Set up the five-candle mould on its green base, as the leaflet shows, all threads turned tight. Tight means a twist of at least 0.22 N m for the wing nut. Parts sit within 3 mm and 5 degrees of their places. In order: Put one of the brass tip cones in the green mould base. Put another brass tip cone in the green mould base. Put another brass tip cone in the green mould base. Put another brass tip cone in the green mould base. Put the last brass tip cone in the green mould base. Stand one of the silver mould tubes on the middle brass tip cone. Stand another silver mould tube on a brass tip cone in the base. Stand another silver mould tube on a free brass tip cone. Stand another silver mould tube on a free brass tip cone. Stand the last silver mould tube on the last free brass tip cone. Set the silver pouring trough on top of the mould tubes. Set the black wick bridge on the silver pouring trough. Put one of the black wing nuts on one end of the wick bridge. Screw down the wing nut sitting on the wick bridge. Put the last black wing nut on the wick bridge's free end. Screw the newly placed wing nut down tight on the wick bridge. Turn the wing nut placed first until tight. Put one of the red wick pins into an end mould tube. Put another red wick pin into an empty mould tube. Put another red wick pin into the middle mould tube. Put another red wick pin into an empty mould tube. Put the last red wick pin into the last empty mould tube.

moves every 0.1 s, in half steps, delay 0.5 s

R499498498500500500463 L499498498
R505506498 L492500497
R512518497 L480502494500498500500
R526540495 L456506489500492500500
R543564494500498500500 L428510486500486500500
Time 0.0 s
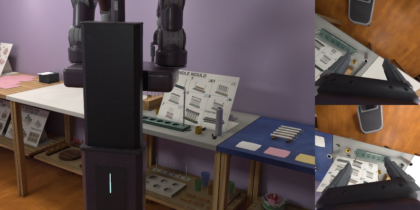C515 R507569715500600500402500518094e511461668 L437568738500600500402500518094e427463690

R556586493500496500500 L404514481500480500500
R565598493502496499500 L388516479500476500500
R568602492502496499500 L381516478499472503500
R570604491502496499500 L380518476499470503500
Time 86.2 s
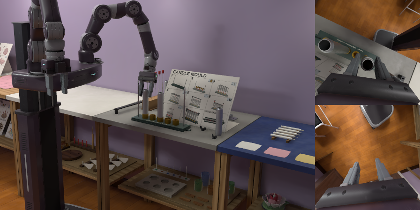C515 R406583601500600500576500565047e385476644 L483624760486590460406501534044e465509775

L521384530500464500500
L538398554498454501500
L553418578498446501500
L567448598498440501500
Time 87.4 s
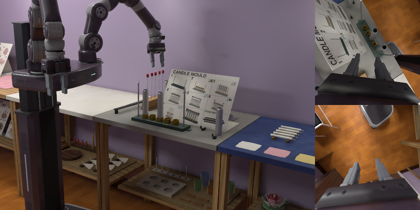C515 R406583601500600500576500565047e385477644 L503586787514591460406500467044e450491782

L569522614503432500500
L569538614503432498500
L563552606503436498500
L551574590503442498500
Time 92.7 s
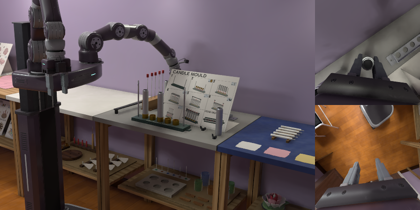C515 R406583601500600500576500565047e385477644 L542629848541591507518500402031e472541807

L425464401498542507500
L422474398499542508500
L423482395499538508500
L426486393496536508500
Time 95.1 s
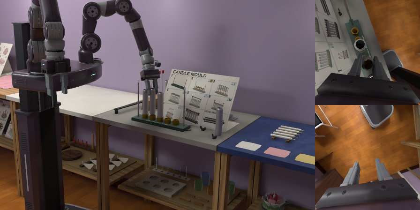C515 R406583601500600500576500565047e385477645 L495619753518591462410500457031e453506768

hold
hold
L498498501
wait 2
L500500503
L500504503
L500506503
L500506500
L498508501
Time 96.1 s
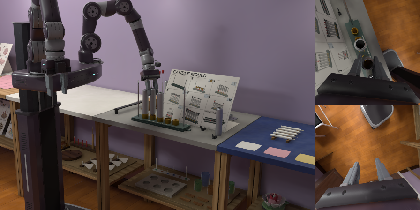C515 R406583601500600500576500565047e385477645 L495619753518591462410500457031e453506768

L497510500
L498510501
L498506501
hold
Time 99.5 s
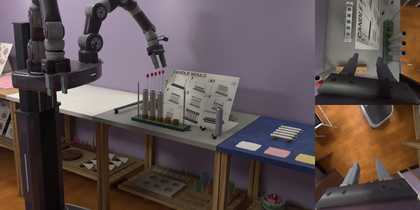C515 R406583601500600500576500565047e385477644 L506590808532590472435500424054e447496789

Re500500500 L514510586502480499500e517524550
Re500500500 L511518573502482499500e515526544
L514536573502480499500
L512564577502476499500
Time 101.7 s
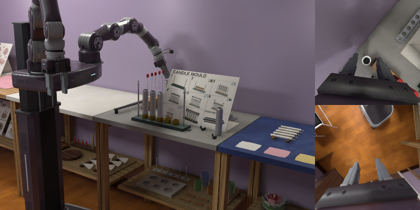C515 R406583601500600500576500565047e385477645 L518617868542591496492500400054e457533821

L500560497
L499550498
L497532500
L497512500
L499502498
hold
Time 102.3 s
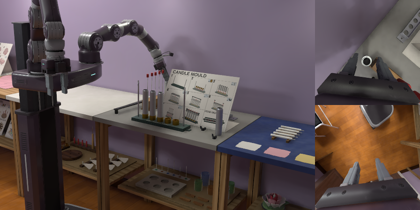C515 R406583601500600500576500565047e385477645 L517623868542591496491500400054e458537821

hold
L499496498500498500460
L497496500500498500460
L499496498500500500460
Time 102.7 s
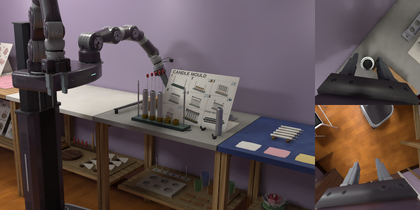C515 R406583601500600500576500565047e385477644 L518632868542591496491500400054e458544822

L499498498500500500490
L499498498500500500490
L497498500500500500490
hold
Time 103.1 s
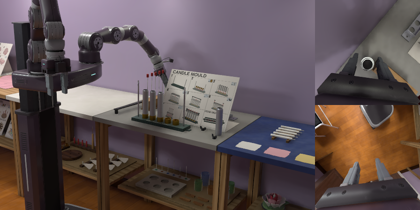C515 R406583601500600500576500565047e385477645 L518632868542591497492500400046e458544822

hold
hold
hold
hold
L499486498
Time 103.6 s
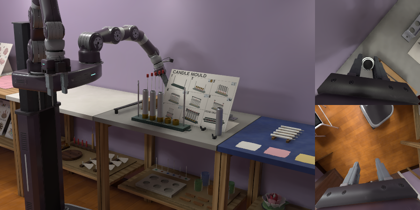C515 R406583601500600500576500565047e385477645 L518632868542591496492500400032e458544822

L502468499
L515438496499504496500
L527414489497508492500
L528398468495510491500
L521394445495512491500
L502402419497516492500
L485416400498518497500
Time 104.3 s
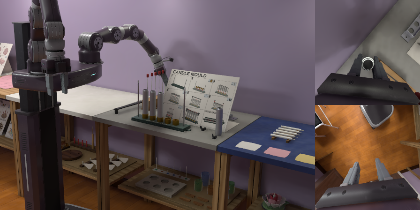C515 R406583601500600500576500565047e385477644 L518628868542591496492500400032e458540821

L471436385497518500500
L464452380498518504500
L460468379498518507500
L461478376499518508500
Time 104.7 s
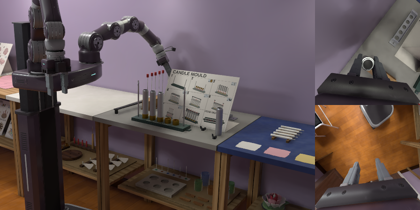C515 R406583601500600500576500565047e385477644 L523608860547588491485498401032e458522816

L461486373501520507500
Re500500500 L461494373502520509500e494446441
L466502369503522510500
L473510369503524513500
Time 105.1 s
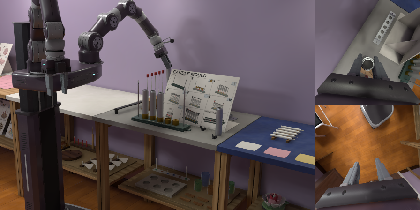C515 R406583601500600500576500565047e385477644 L518597840546587486474498403032e455506807

L483516371503528513500
L491520372506532513500
L505522374506536511500
L518524374505540509500
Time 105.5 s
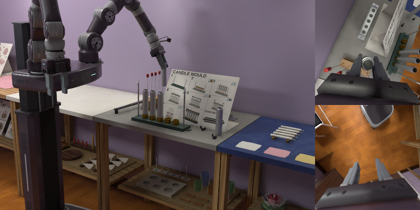C515 R406583601500600500576500565047e385477645 L511594815540590482462498407032e452493794

L533526380502544506500
L545526386500550503500
L552530388496554498500
L553536390492554493500
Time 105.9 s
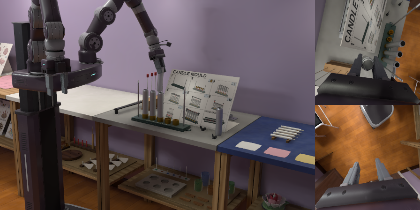C515 R406583601500600500576500565047e385477645 L507597789528594479446497416032e454488781

L547544394490550490500
L540548399487544490500
L529546414487536490500
L520538431490528490500
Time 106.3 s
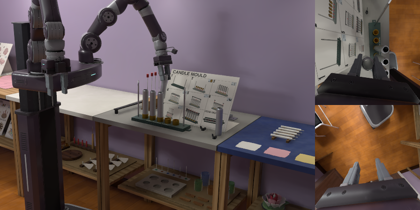C515 R406583601500600500576500565047e385477645 L513603763515596475423496437032e464492769

L511526459492516493500
L502518480495508497500
L499510493
hold
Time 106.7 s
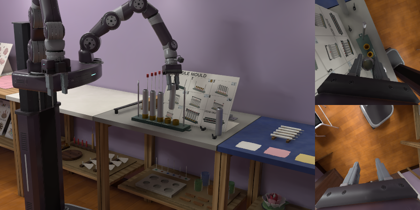C515 R406583601500600500576500565047e385477645 L523612742509593465405497468032e475503760

L500500500
hold
hold
hold
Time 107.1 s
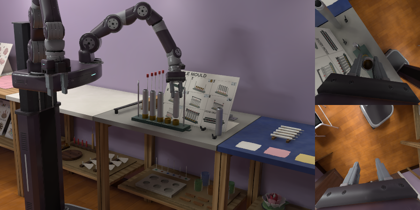C515 R406583601500600500576500565047e385477645 L526618731508591459402500481032e480510756

hold
hold
L497498502
hold
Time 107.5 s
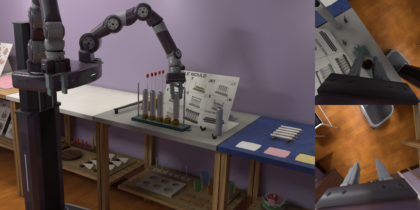C515 R406583601500600500576500565047e385477645 L526619731508591458402500482032e480511756

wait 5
L498500501
L498504501
L498506501
L498506501
L498508501
L498510501
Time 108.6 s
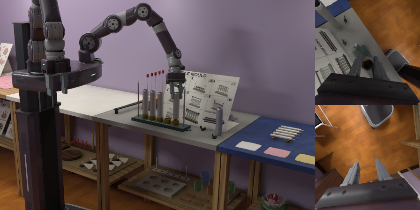C515 R406583601500600500576500565047e385477645 L526619731508591458402500482032e480511756

L498510501
L498506501
hold
hold
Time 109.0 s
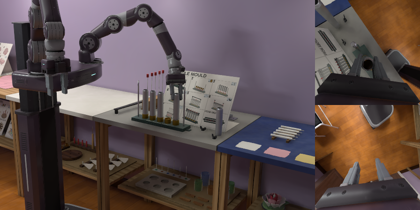C515 R406583601500600500576500565047e385477645 L526621731508591458402500482032e481512756

L497502500500500500512
hold
L498500501
hold
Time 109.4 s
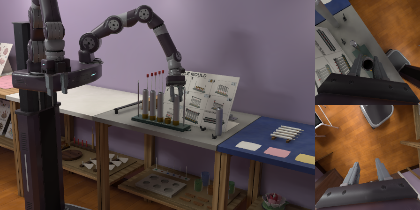C515 R406583601500600500576500565047e385477645 L526623731508591458402500482032e482514756

hold
hold
L497484500
L498468501
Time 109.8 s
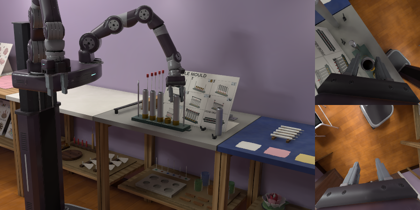C515 R406583601500600500576500565047e385477645 L526623731508591458402500482044e482514756

L498444501
L497426502503500500500
L481418515507500502500
L464418531512500503500
L441422551521502504500
